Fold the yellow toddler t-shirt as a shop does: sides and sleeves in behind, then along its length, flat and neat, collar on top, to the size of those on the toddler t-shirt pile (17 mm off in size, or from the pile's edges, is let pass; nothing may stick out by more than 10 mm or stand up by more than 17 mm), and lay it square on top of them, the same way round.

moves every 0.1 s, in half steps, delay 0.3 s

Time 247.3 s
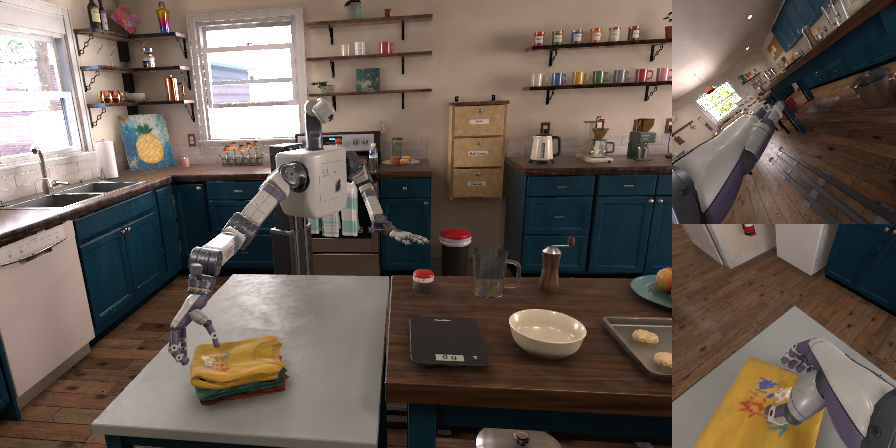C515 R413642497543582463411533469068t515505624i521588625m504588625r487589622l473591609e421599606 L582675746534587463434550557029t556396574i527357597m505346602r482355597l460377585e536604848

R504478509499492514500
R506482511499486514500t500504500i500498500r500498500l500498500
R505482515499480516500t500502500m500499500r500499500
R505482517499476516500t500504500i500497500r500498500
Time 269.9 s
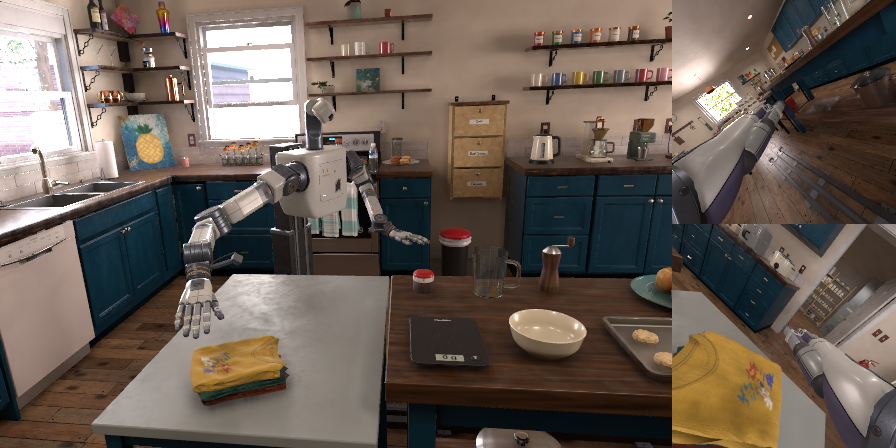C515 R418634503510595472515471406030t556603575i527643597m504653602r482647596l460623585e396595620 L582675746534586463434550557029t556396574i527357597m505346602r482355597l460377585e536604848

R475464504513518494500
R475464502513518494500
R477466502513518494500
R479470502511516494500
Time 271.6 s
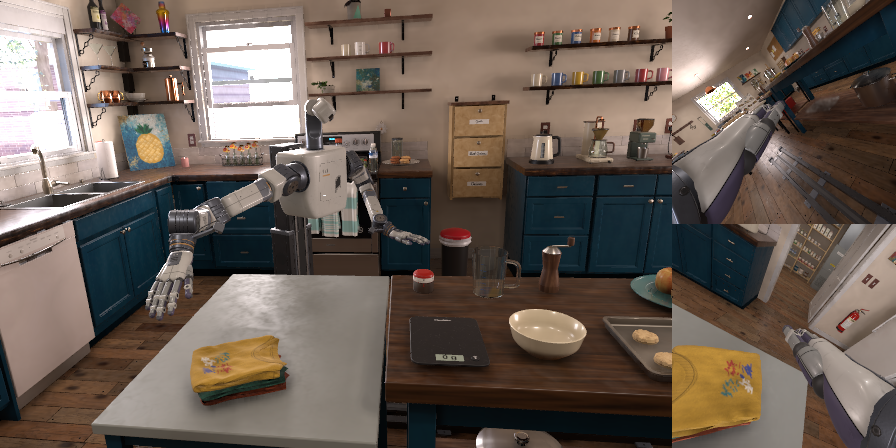C515 R407618508515598489483492402030t556603575i527643597m504653602r482647596l460623585e396587617 L582675746534587463434550557029t556396574i527357597m505346602r482355597l460377585e536604848

R496516566493496505500
R495518572493496505500
R495520574493496505500
R497520575493496505500e477546571
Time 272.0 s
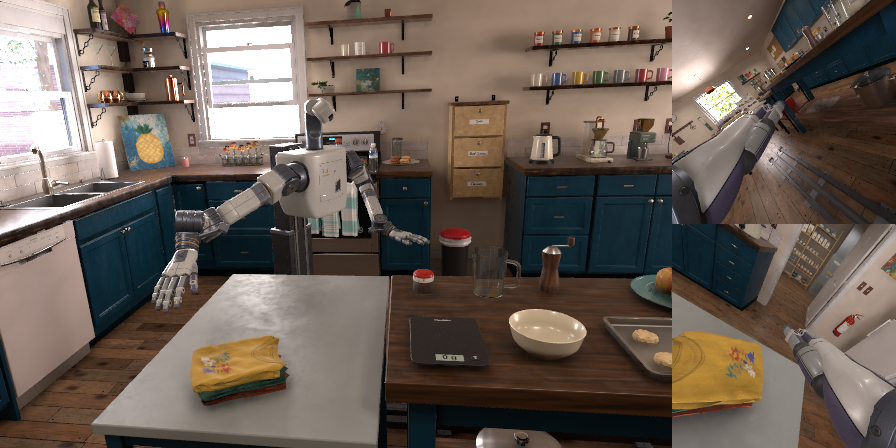C515 R406620517513598486485488402030t556603575i527643597m504653602r482647596l460623585e390598627 L582675746534587463434550557029t556396574i527357597m505346602r482355597l460377585e536604848

R499520571493496505500e479540571
R500522569493496505500e483536570
R501522563493496505500
R501522559493496503500
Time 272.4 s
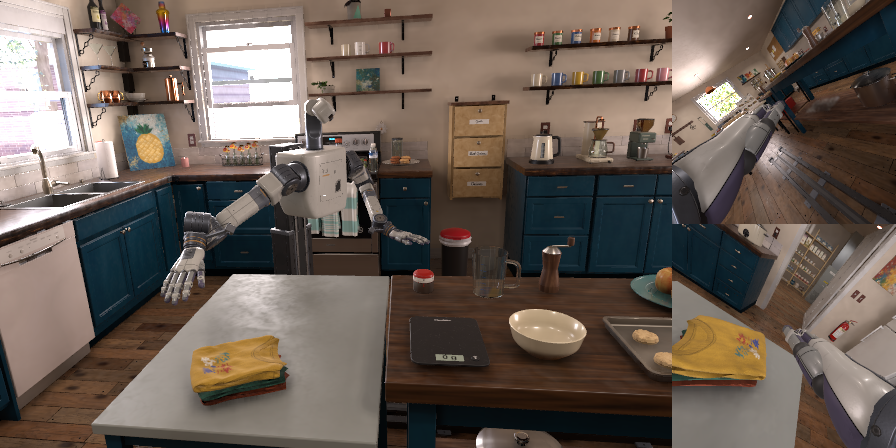C515 R405624534509598480488481403030t556603575i527643597m504653602r482647596l460623585e386609641 L582675746534587463434550557029t556396574i527357597m505346602r482355597l460377585e536604848

R502522555493496503500
R503524551493498503500
R505528552493498503500
R507532552493498503500
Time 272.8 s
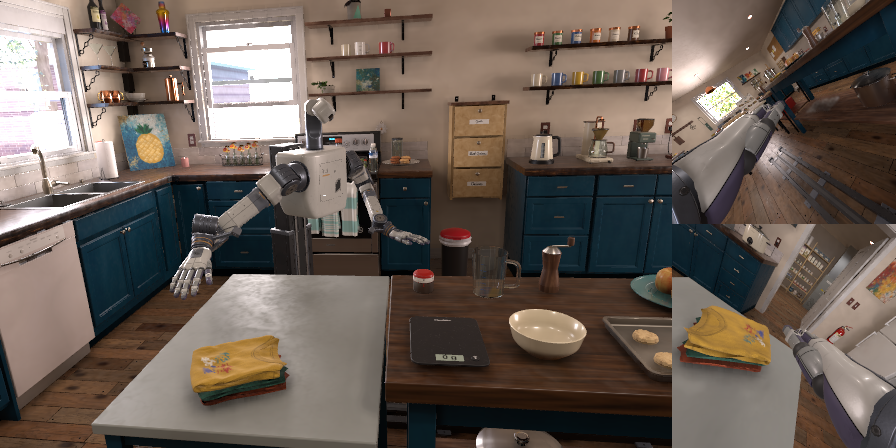C515 R405628546507597475492475403030t556603575i527643597m504653602r482647596l460623585e383617655 L582675746534587463434550557029t556396574i527357597m505346602r482355597l460377585e536604848

R505534552493498505500
R505534550493496505500
R505536550493496505500
R505536550493498503500
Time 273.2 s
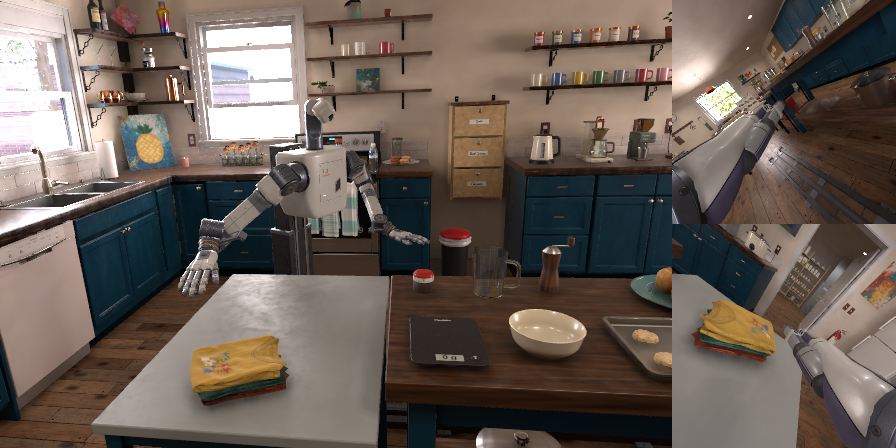C515 R406634556505595470493470405030t556603575i527643597m504653602r482647596l460623585e384623667 L582675746534587463434550557029t556396574i527357597m505346602r482355597l460377585e536604848

R505536550491498503500
R506536546491498503500
R505534542493498503500
R503532537495498503500
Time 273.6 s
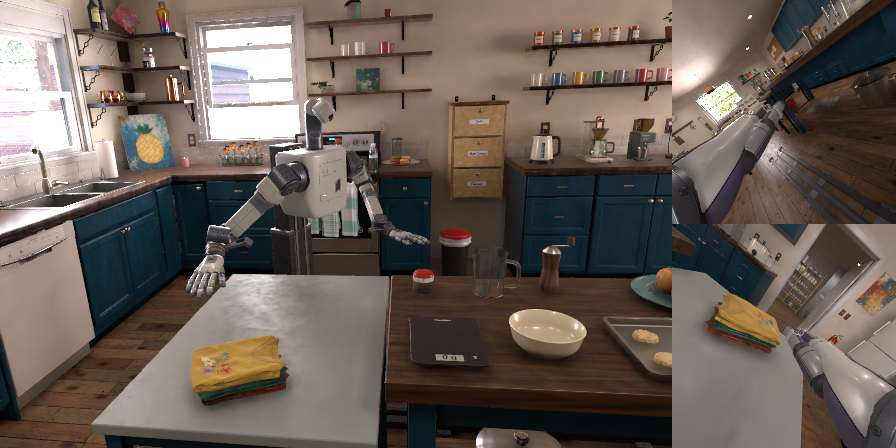C515 R407640566502594465496465406030t556603575i527643597m504653602r482647596l460623585e386628680 L582675746534587463434550557029t556396574i527357597m505346602r482355597l460377585e536604848

R504530535495498503500
R503526531495498503500
R504520525496498501500
R502516521496498501500
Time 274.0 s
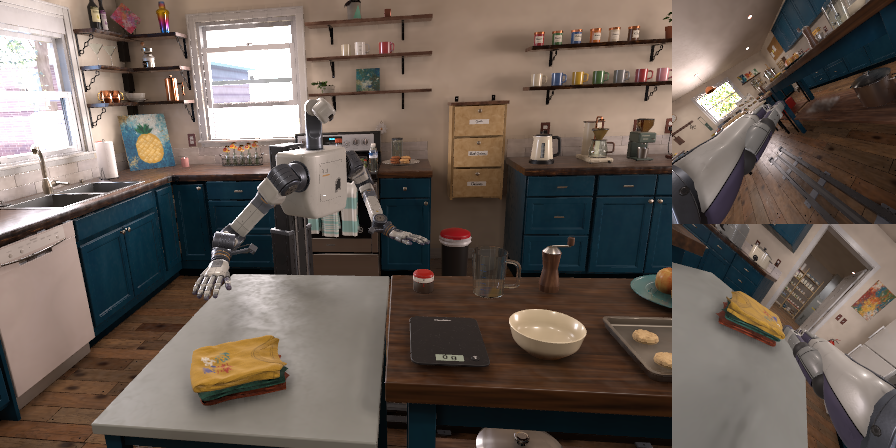C515 R408647574500592460498460408030t556603575i527643597m504653602r482647596l460623585e391631692 L582675746534587463434550557029t556396574i527357597m505346602r482355597l460377585e536604848

hold
hold
R500500500
hold
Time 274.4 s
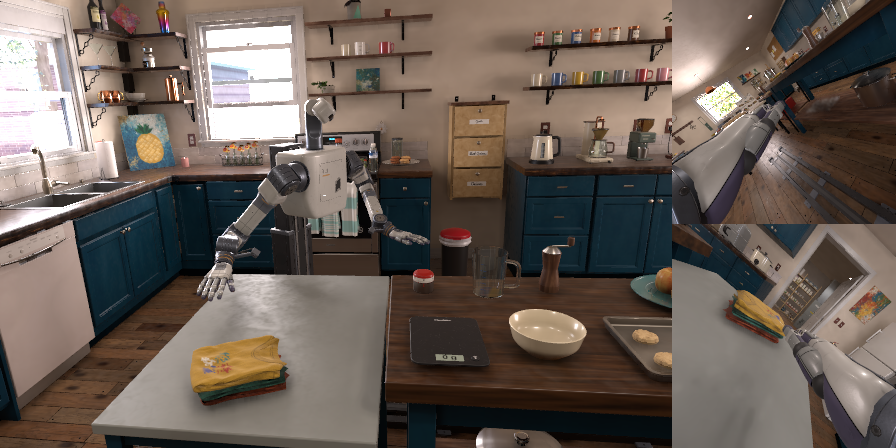C515 R408651578500591457500457409030t556603575i527643597m504653602r482647596l460623585e394632700 L582675746534587463434550557029t556396574i527357597m505346602r482355597l460377585e536604848

hold
R503500484500498500500
R506500467500496500500
R510500447498494500500
R510500435498494500500
R512500423496492499500
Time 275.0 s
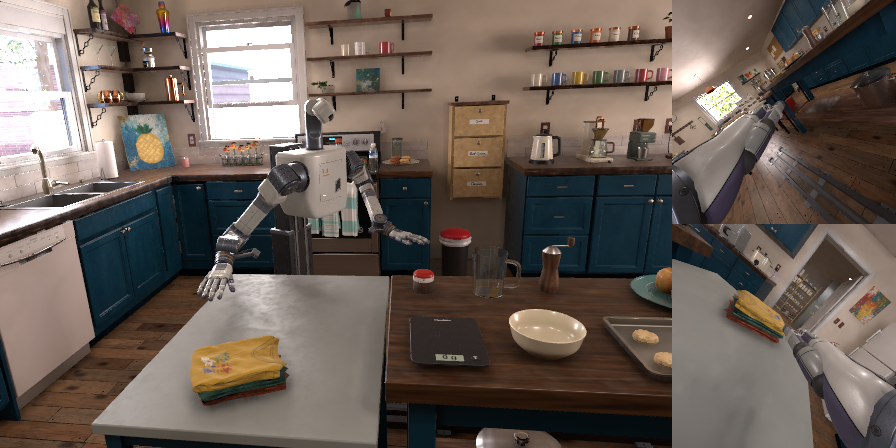C515 R408651579500591457500457409030t556603575i527643597m504653602r482647596l460623585e394632700 L582675746534587463434550557029t556396574i527357597m505346602r482355597l460377585e536604848

R513498415496490497500
R515498407496490497500
R518498404496490499500
R518500400496490499500
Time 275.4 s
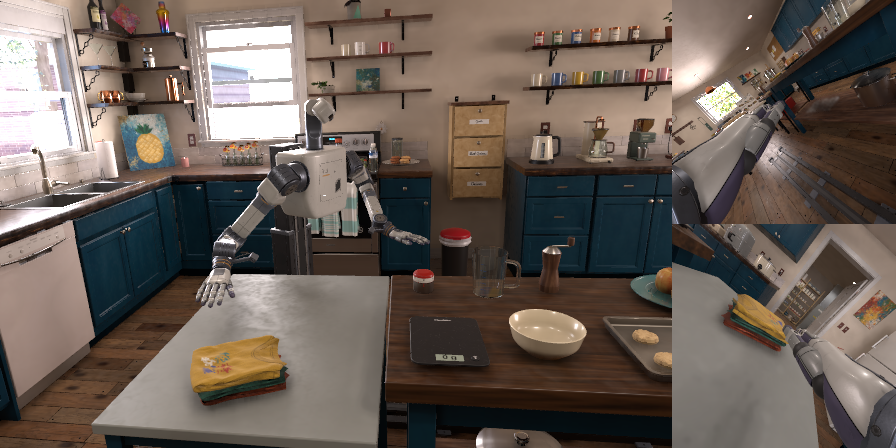C515 R410651568502590457503457410030t556603575i527643597m504653602r482647596l460623585e391633688 L582675746534587463434550557029t556396574i527357597m505346602r482355597l460377585e536604848

R518500400496490499500
R516498401496490499500
R516498403496492499500
R514500411496492499500
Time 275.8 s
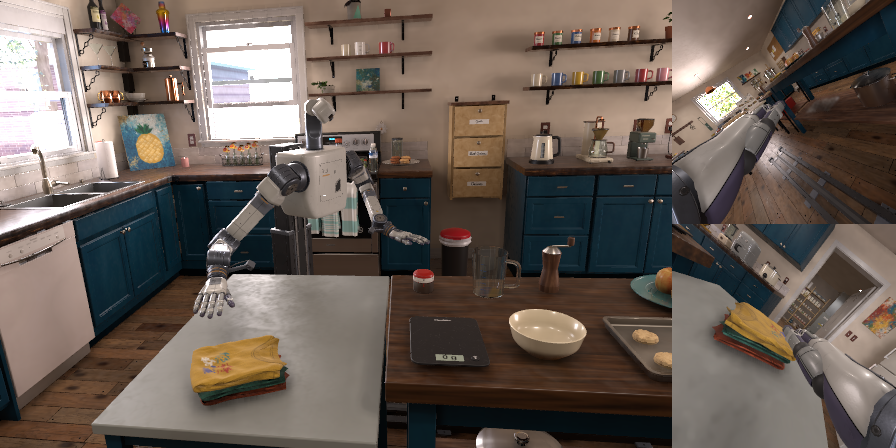C515 R413651549506589455509455411030t556603575i527643597m504653602r482647596l460623585e389630669 L582675746534587463434550557029t556396574i527357597m505346602r482355597l460377585e536604848

R515500417496494499500
R513500431498496500500
R511498441498498500500
R509500451
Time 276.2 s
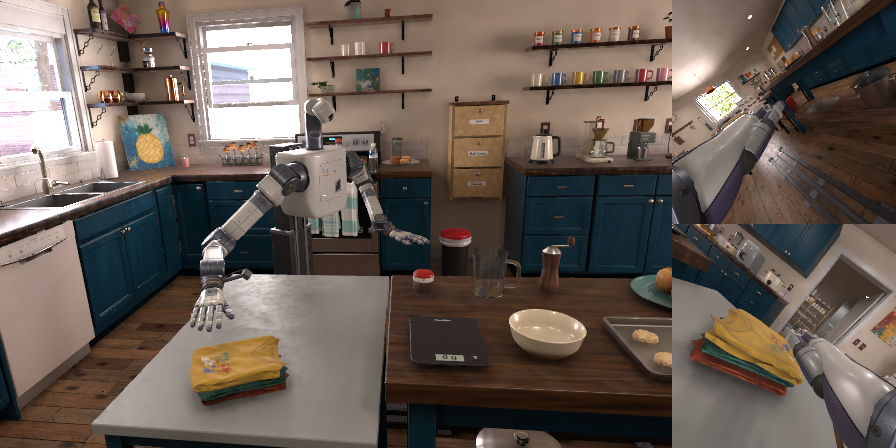C515 R417651527510588454515453413030t556603575i527643597m504653602r482647596l460623585e390623650 L582675746534587463434550557029t556396574i527357597m505346602r482355597l460377585e536604848

R510504457
R509510461
R509514463
R506518465e515476462
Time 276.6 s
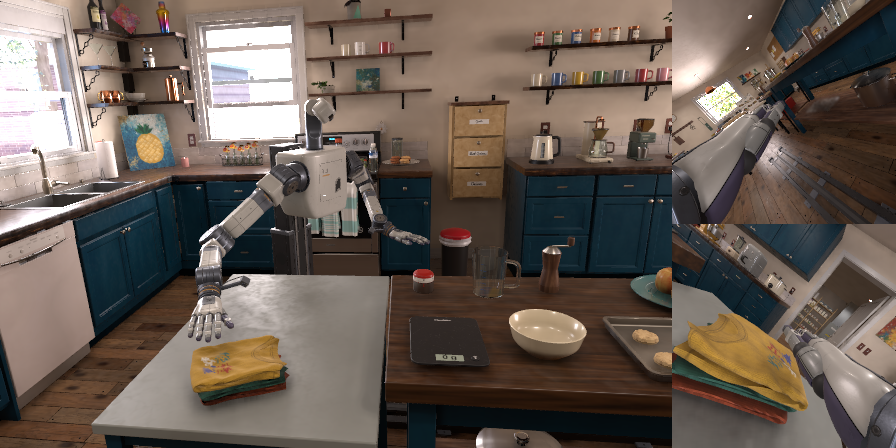C515 R419650516511588453517452414030t556603575i527643597m504653602r482647596l460623585e392617638 L582675746534587463434550557029t556396574i527357597m505346602r482355597l460377585e536604848

R506522469e515476462
R505524472e520484467
R504524476e523494474
R503526482e522500480
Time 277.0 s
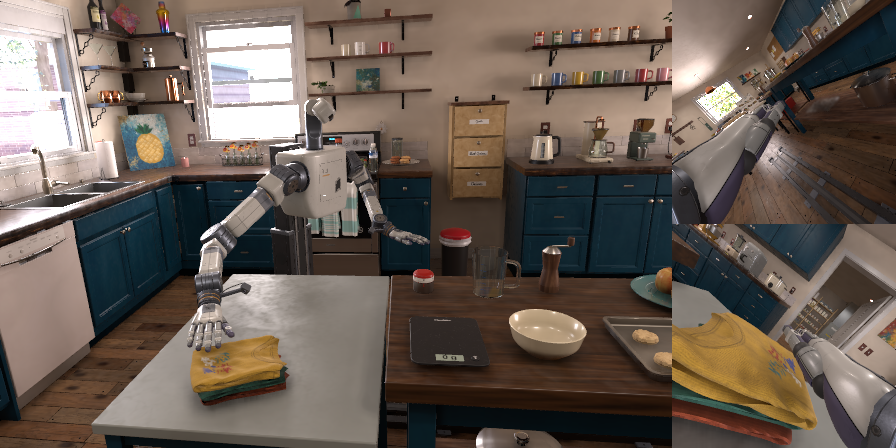C515 R421653507511587453517451414030t556603575i527643597m504653602r482647596l460623585e396613630 L582675746534587463434550557029t556396574i527357597m505346602r482355597l460377585e536604848

R502526488e521506486
R501528496
R500532500
R498532500
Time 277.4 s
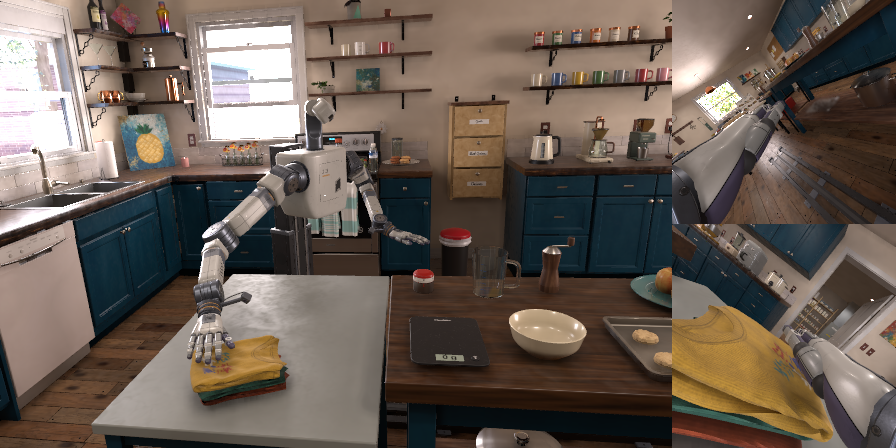C515 R421658502511587453517451414030t556603575i527643597m504653602r482647596l460623585e400611625 L582675746534587463434550557029t556396574i527357597m505346602r482355597l460377585e536604848

R500530500
R500524500
R500520500
R500514500
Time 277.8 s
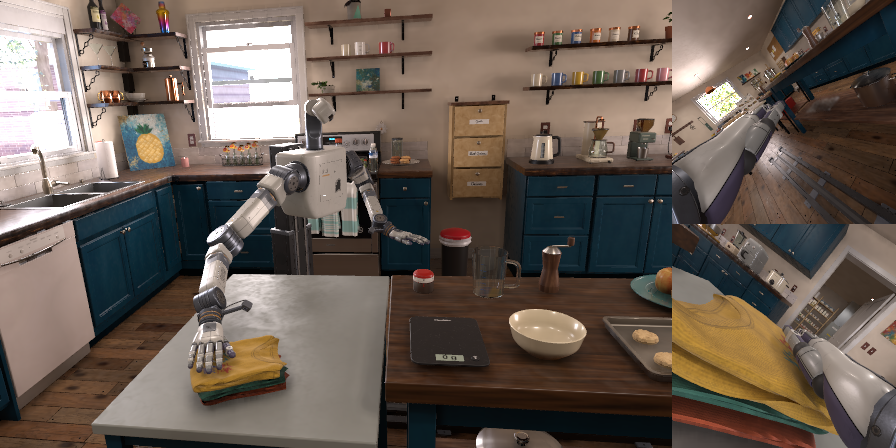C515 R422663502511587453517451414030t556603575i527643597m504653602r482647596l460623585e404614624 L582675746534587463434550557029t556396574i527357597m505346602r482355597l460377585e536604848

R500514500
R500512500t499501499
R500510500
R500506500
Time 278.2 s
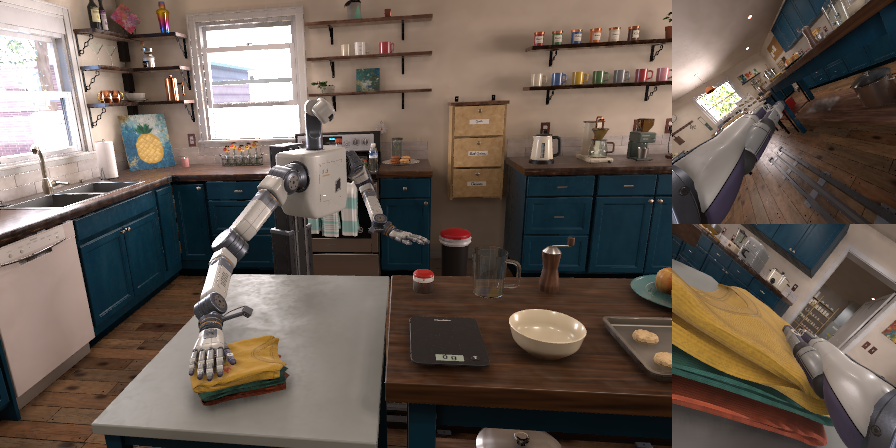C515 R422668502511587453517451414030t556603575i527643597m504653602r482647596l460623585e407617624 L582675746534587463434550557029t556396574i527357597m505346602r482355597l460377585e536604848

R500506500t501500500
hold
Rt501499500
Rt497501501
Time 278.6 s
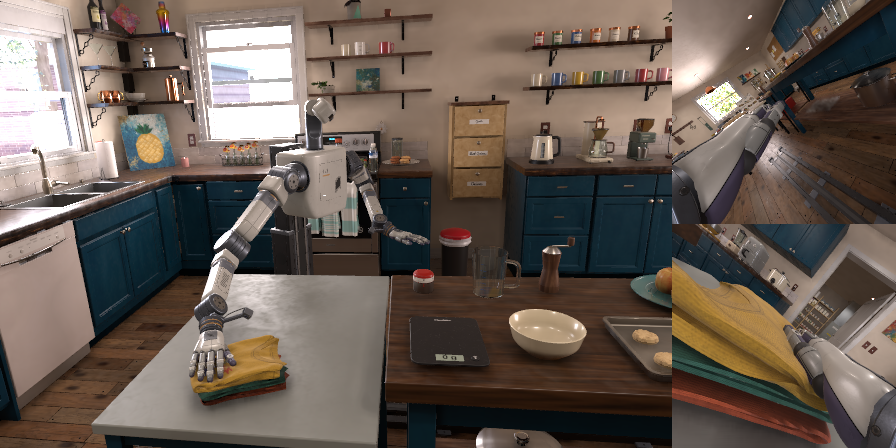C515 R422669502511587453517451414029t555604574i527643597m504653602r482647596l460623585e409618624 L582675746534586463434550557029t556396574i527357597m505346602r482355597l460377585e536604848

Rt496501501
Rt493502501
Rt496501500
Rt501499500
Rt504498500
Rt505498500
R502506498500498500500t504498500
Rt504499500
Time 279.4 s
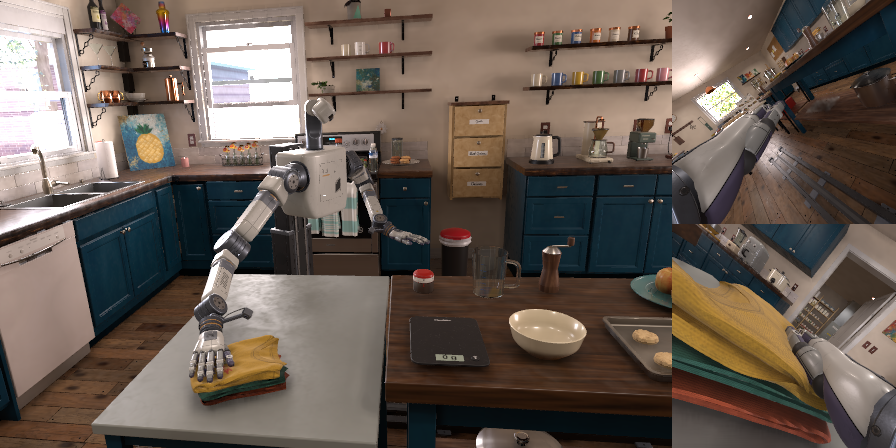C515 R422669502512587453517451414029t552605574i527643597m504653602r482647596l460623585e409618623 L582675746534586463434550557029t556396574i527357597m505346602r482355597l460377585e536604848

R503506496500498500500
R503506496500496502500
R503506494
R503506492500496502500
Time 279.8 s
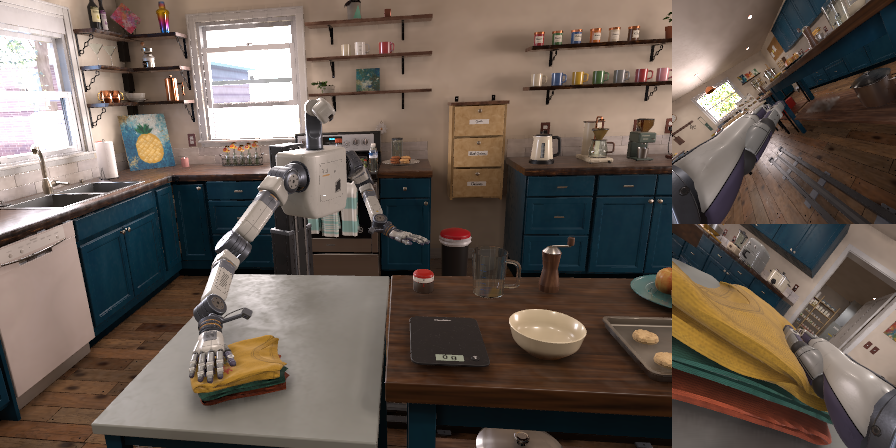C515 R422669501512587453518451414030t556603574i527643597m504653602r482647596l460623585e410619623 L582675746534586463434550557029t556396574i527357597m505346602r482355597l460377585e536604848

R503506492502496500500t499500500
R503506492502496500500
R503506492500496500500t498500500
R505506495500496500500
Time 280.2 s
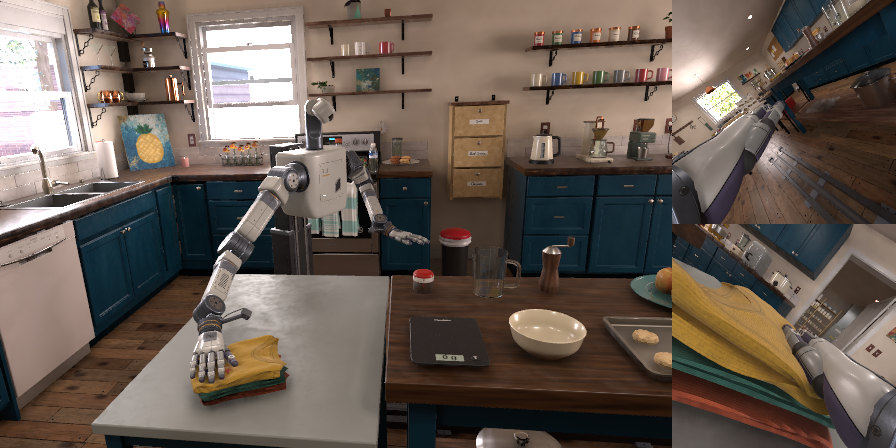C515 R422669501513587453520451415030t558603574i527643597m504653602r482647596l460623585e412619622 L582675746534586463434550557029t556396574i527357597m505346602r482355597l460377585e536604848

R505506497t499501500
R503506496
Rt500500501
hold
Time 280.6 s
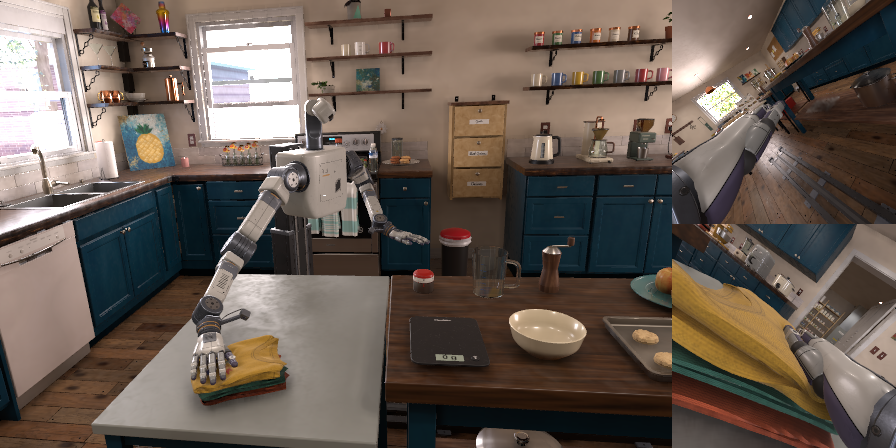C515 R423669500515587453522451416030t555604574i527643597m504653602r482647596l460623585e415619620 L582675746534586463434550557029t556396574i527357597m505346602r482355597l460377585e536604848

Rt500500501
Rt501500500
Rt499500500
Rt497501500
Rt499500500
hold
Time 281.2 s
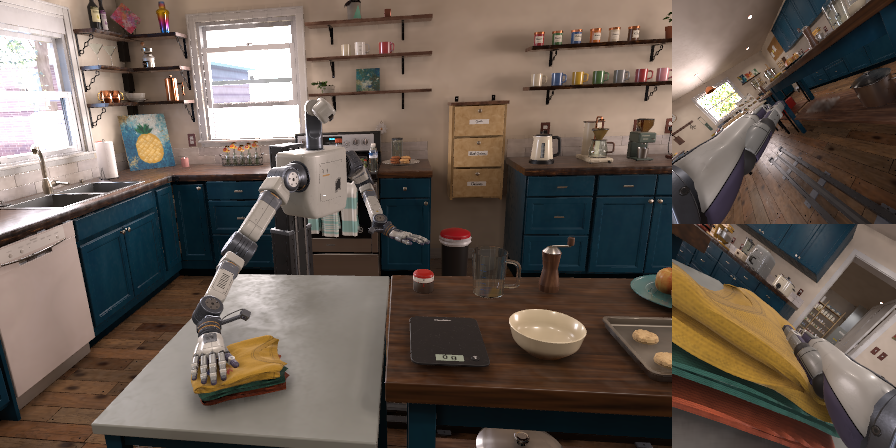C515 R423669499515587453522451416030t557603575i527643597m504653602r482647596l460623585e416619620 L582675746534586463434550557029t556396574i527357597m505346602r482355597l460377585e536604848

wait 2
Rt501500500
R500502500
R500496500t501500500
R500488500
R500478498t501500500
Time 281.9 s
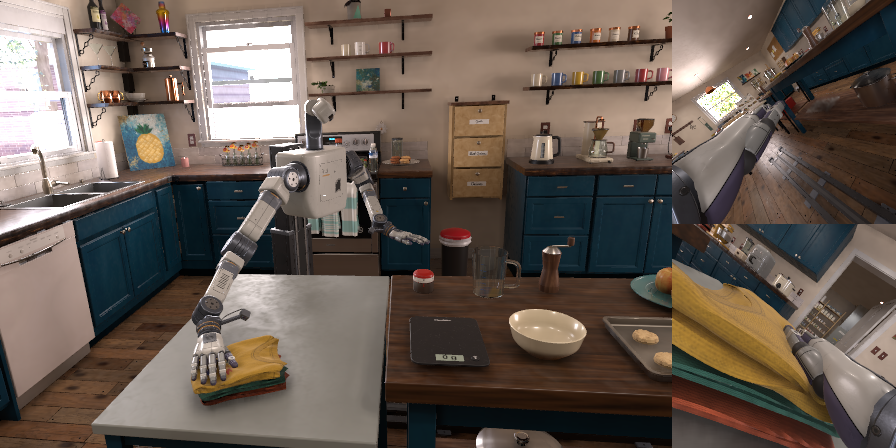C515 R423669499515587454522451416029t555604574i527643597m504653602r482647596l460623585e416619620 L582675746534586463434550557029t556396574i527357597m505346602r482355597l460377585e536604848

R500470498t499500500
R500464500t499500500
R500464502t497501500
R500460502502498502500t498501500
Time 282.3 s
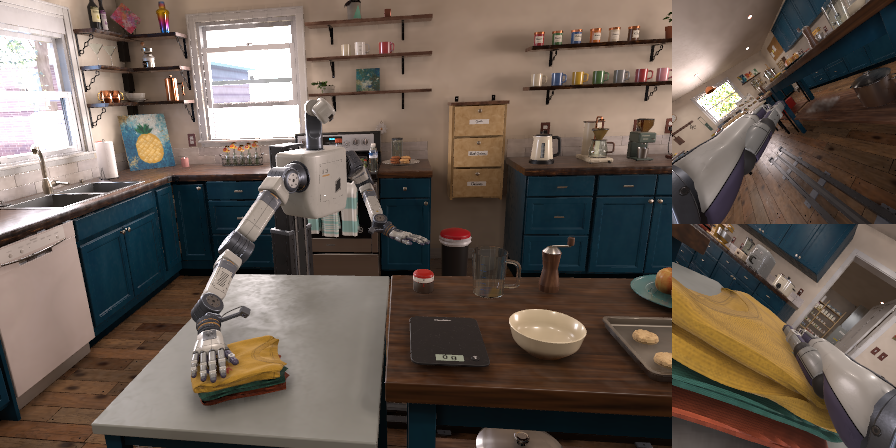C515 R423667499515587454522452415030t557604574i527643597m504653602r482647596l460622585e413618620 L582675746534587463434550557029t556396574i527357597m505346602r482355597l460377585e536604848

R498456502504500503500t498501500
R497450504508500503500t501500500e454442498
R497446506509500504500
R497444508511500504500
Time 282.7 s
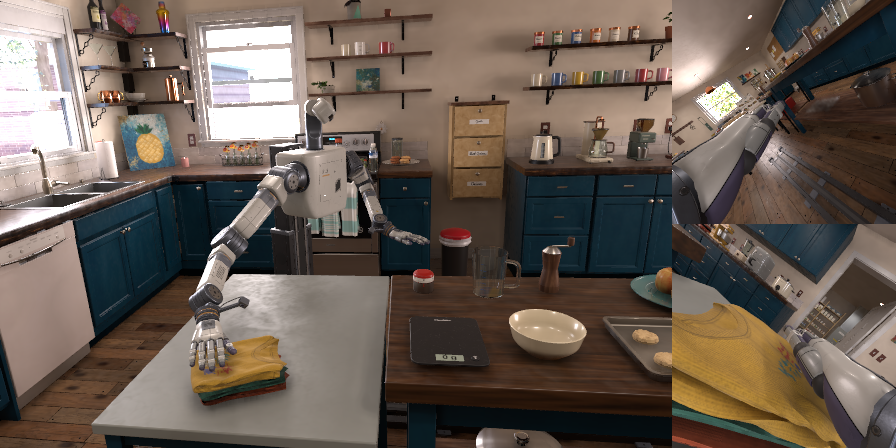C515 R423659499514588454523452415029t554604574i527643597m504653602r482647596l460623585e407614621 L582675746534587463434550557029t556396574i527357597m505346602r482355597l460377585e536604848

R497446508511502504500t501499500
R497450508511502504500
R497456508511500504500t499500500
R497462506510500502500t499500500
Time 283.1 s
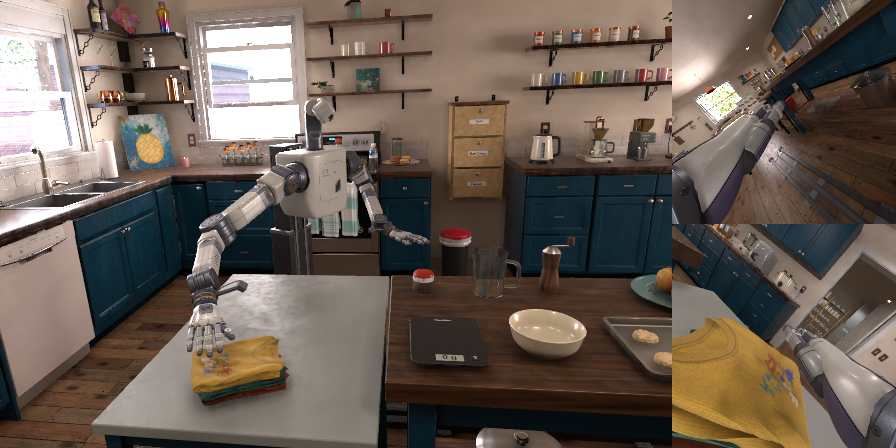C515 R422649500512591459524457413029t556604574i527643597m504653602r482647596l460623585e399603621 L582675746534586463434550557029t556396574i527357597m505346602r482355597l460377585e536604848

R499472504506500501500
R500486502
Rt501500500
hold
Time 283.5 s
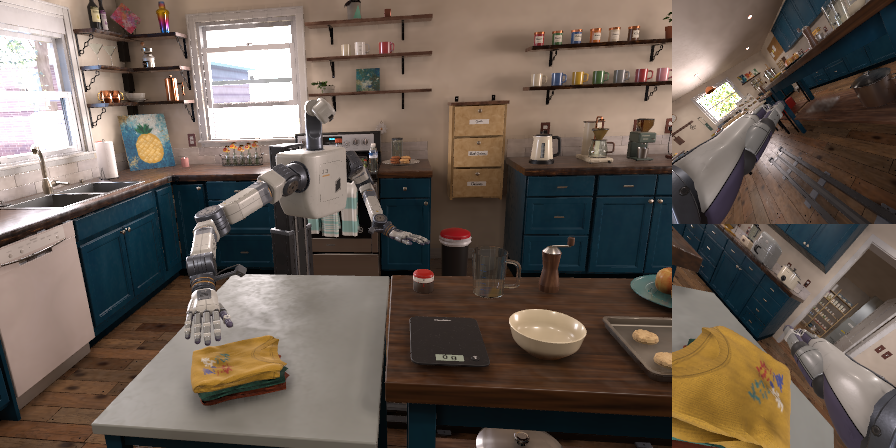C515 R421640502509594466524465409030t555604574i527643597m504653602r482647596l460623585e396595620 L582675746534586463434550557029t556396574i527357597m505346602r482355597l460377585e536604848

hold
R494494501502504498500
R489486502507508497500
R484476501509512496500
R482470501511514494500
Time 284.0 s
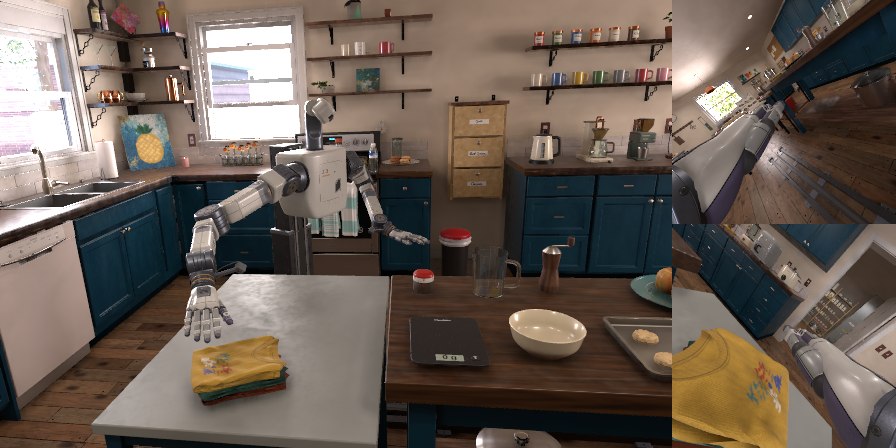C515 R421639502509594467524466409030t556604574i527643597m504653602r482647596l460623585e395594620 L582675746534587463434550557029t556396574i527357597m505346602r482355597l460377585e536604848

R477464502513518494500
R475462504514520492500
R473460503516522493500
R471458503516522491500
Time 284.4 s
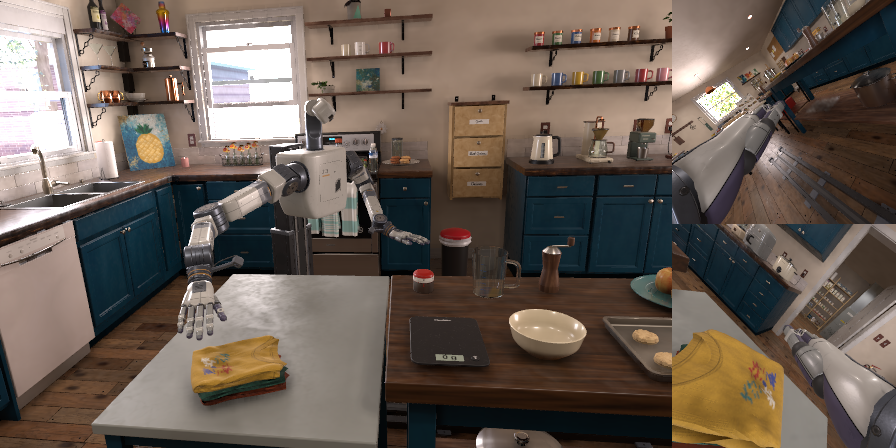C515 R419636503509595470518469407030t556604574i527643597m504653602r482647596l460623585e395592620 L582675746534586463434550557029t556396574i527357597m505346602r482355597l460377585e536604848

R471456503516522493500
R473462505516520493500
R475464504514518492500
R477466502511516494500
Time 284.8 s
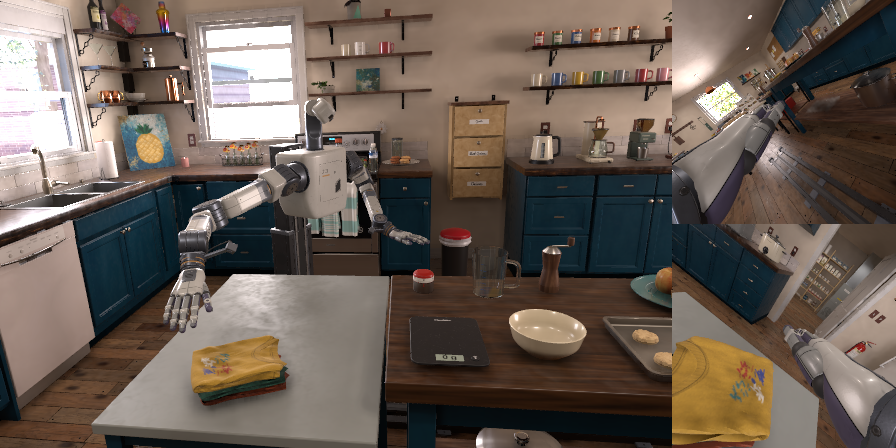C515 R413627504512597480501479402030t556604574i527643597m504653602r482647596l460622585e395588619 L582675746534586463434550557029t556396574i527357597m505346602r482355597l460377585e536604848

R482474501511514496500
R487480502509510497500
R494488501505506497500
hold
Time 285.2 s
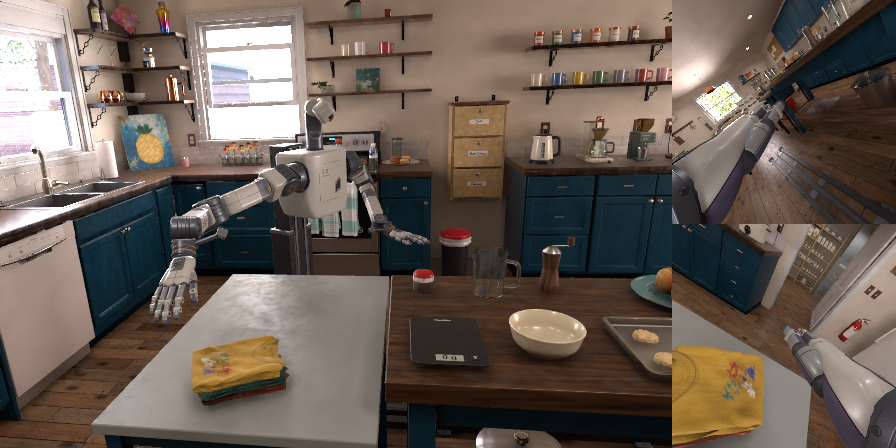C515 R408620505515598487488489401030t556604574i527643597m504653602r482647596l460622585e396584617 L582675746534586463434550557029t556396574i527357597m505346602r482355597l460377585e536604848

hold
hold
R500504510500500502500
R500506522498498502500e480524521
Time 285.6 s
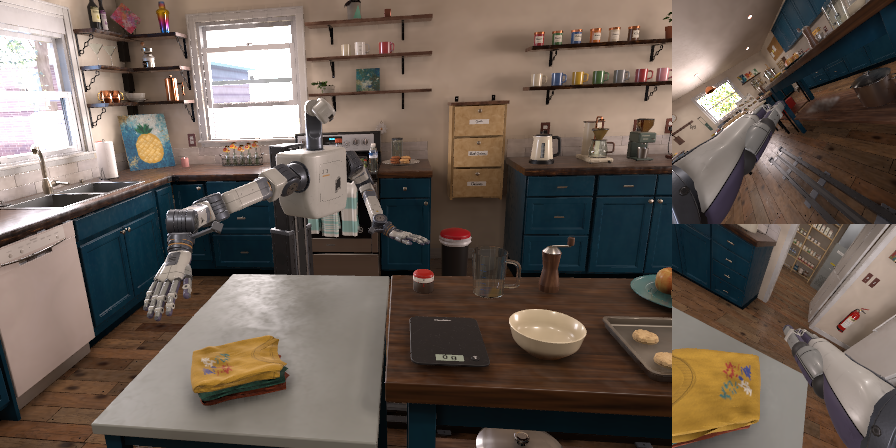C515 R407617505516598490482493402030t556604574i527643597m504653602r482647596l460623585e397582616 L582675746534587463434550557029t556396574i527357597m505346602r482355597l460377585e536604848

R500510535497498504500
R499510540495498503500
R499512549495498503500
R500516555495498503500
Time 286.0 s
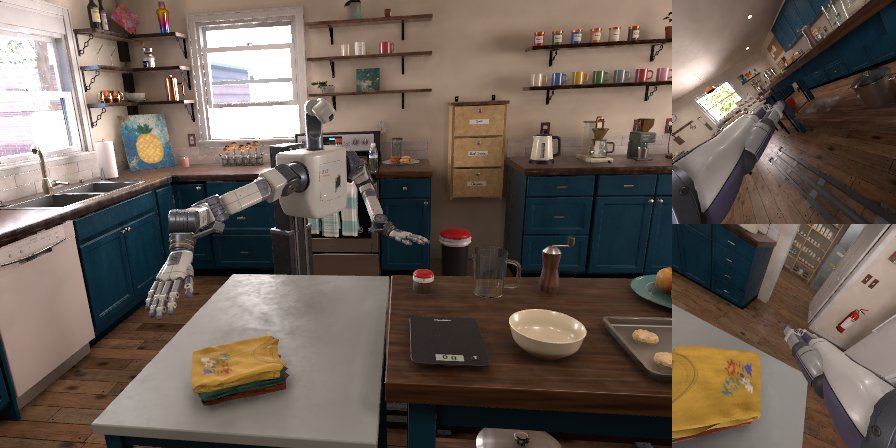C515 R407618507516598490483492402030t556604574i527643597m504653602r482647596l460622585e395585617 L582675746534587463434550557029t556396574i527357597m505346602r482355597l460377585e536604848

R501516561495496503500
R500518567495496503500
R501518571493496505500
R501518573493496505500
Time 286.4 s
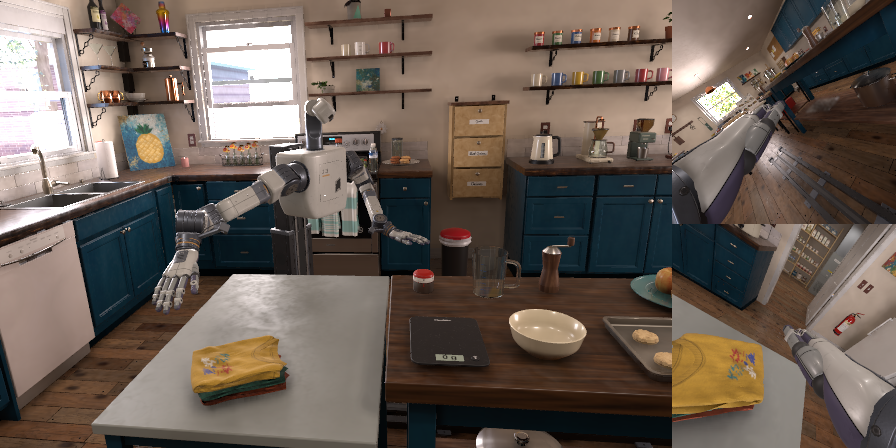C515 R407620518513598486485488402030t556604574i527643597m504653602r482647596l460623585e389594626 L582675746534587463434550557029t556396574i527357597m505346602r482355597l460377585e536604848

R503518576493496505500e475538571
R501520575495496505500e477534573
R502522578495496505500e480534576
R500522577495496503500e484534576
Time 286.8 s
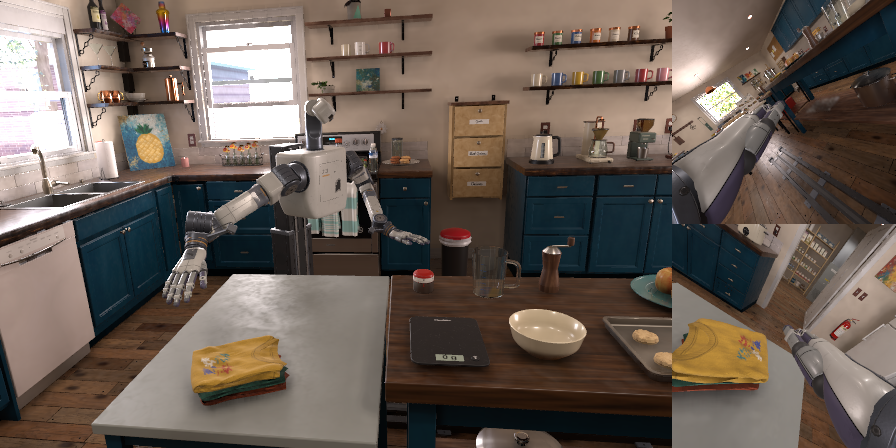C515 R407624531510598481488483402030t556604574i527643597m504653602r482647596l460623585e384605639 L582675746534587463434550557029t556396574i527357597m505346602r482355597l460377585e536604848

R502520578493496503500 L500500500
R501520575493496505500
R501518571493496505500
R500518569495496505500
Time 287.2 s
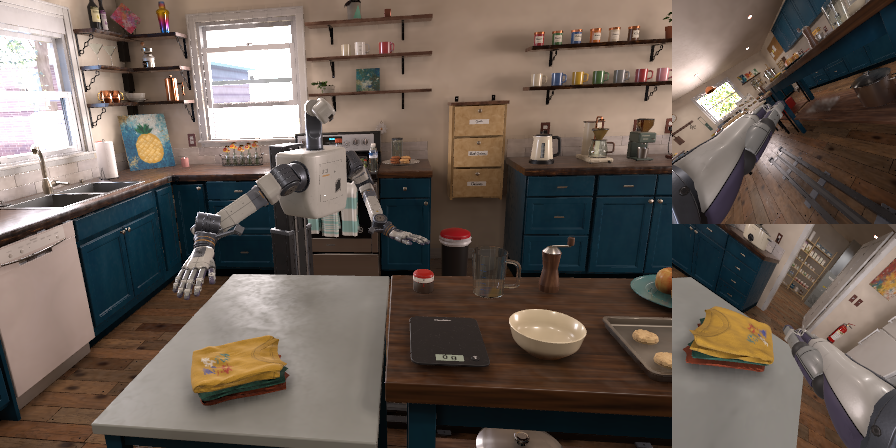C515 R407627545507597478490479403030t556604574i527643597m504653602r482647596l460623585e380612654 L582675746534587463434550557029t556396574i527357597m505346602r482355597l460377585e536604848

R501518563495498503500e510532569
R502516557495498503500e521540561
R503516551495498503500e522536557
R502512547497496504500e515522552
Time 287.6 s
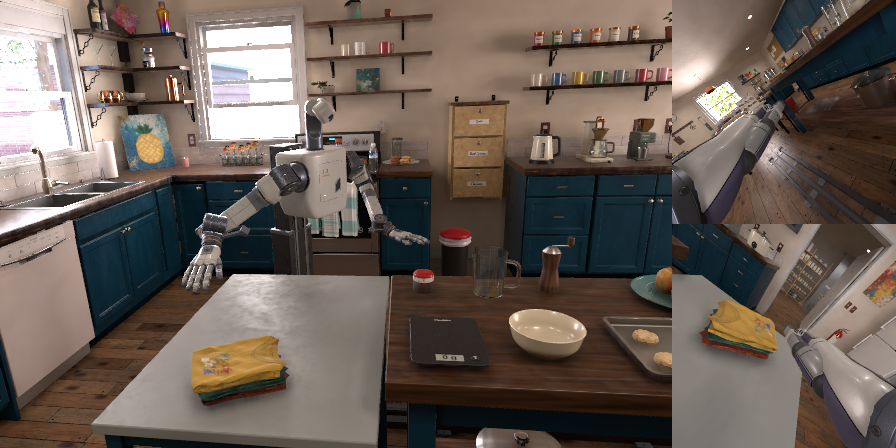C515 R407631561504596472494473404030t556604574i527643597m504653602r482647596l460623585e379618670 L582675746534587463434550557029t556396574i527357597m505346602r482355597l460377585e536604848

R499510538498498502500e506510544
R499508528498498502500e504504535
R499506516
R501502506
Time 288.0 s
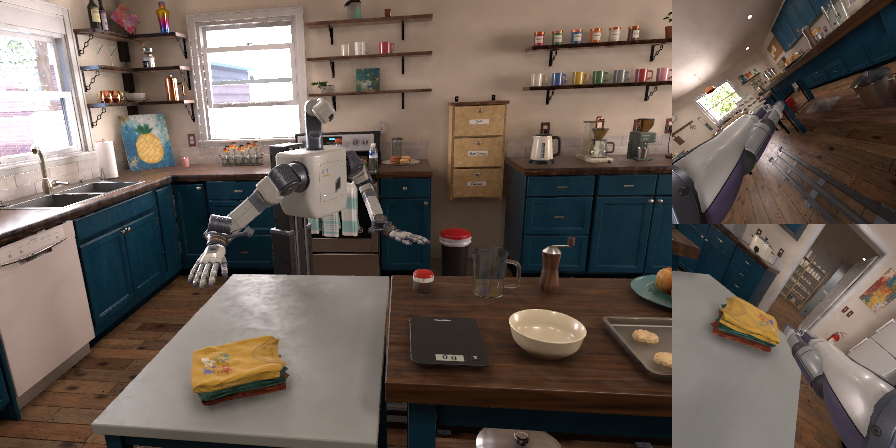C515 R408634571503595470496470405030t556604574i527643597m504653602r482647596l460623585e383624681 L582675746534587463434550557029t556396574i527357597m505346602r482355597l460377585e536604848

hold
hold
hold
hold
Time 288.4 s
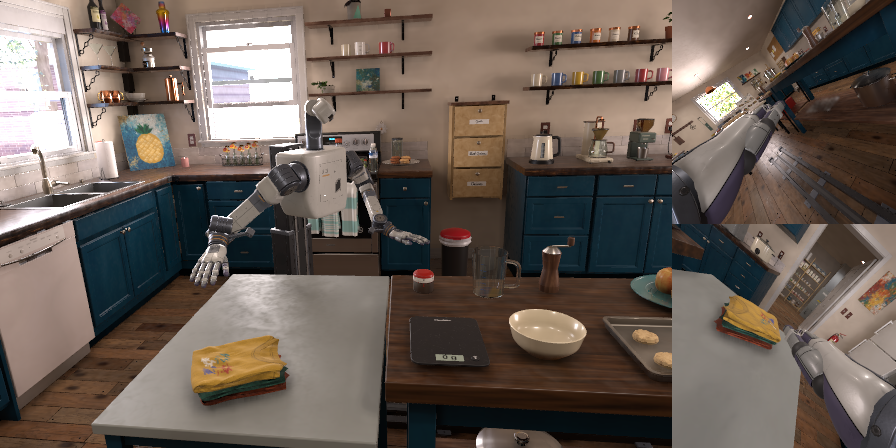C515 R407635574502595469497469405030t556604574i527643597m504653602r482647596l460623585e384625686 L582675746534587463434550557029t556396574i527357597m505346602r482355597l460377585e536604848

hold
hold
hold
hold
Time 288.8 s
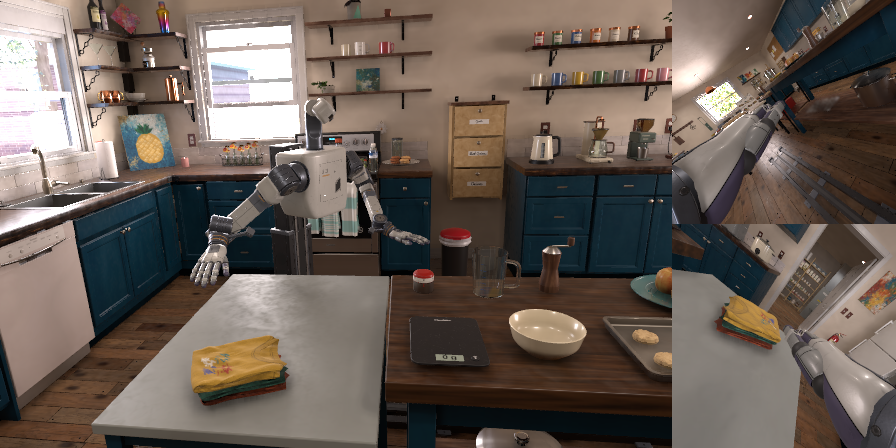C515 R408634574502595469497469405030t556604574i527643597m504653602r482647596l460623585e384625686 L582675746534587463434550557029t556396574i527357597m505346602r482355597l460377585e536604848

hold
hold
hold
hold
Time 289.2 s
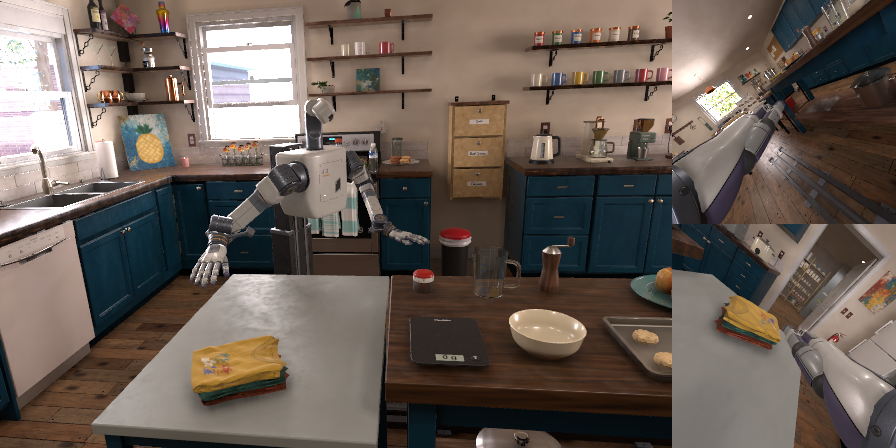C515 R408634574502595469497469405030t556604574i527643597m504653602r482647596l460623585e384624686 L582675746534587463434550557029t556396574i527357597m505346602r482355597l460377585e536604848

done
